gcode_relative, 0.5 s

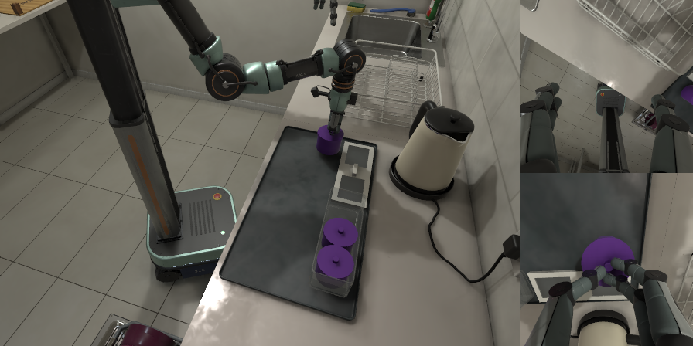R 526 -312 101, 0 0 -100, 50 87 0, 0, tips 0 -9 145, 12 14 147, -12 2 145. L 619 89 291, 0 0 -100, 0 -100 0, 126, tips 0 75 145, 12 -74 147, -12 -74 147. Base. Camera 146 -1021 726, 14 67 -73, 98 -21 0

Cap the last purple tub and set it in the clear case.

T1 G91 G1 X-21.2 Y-97.6 Z42.9
T2 G91 G1 X-0.3 Y-0.4 Z0.2
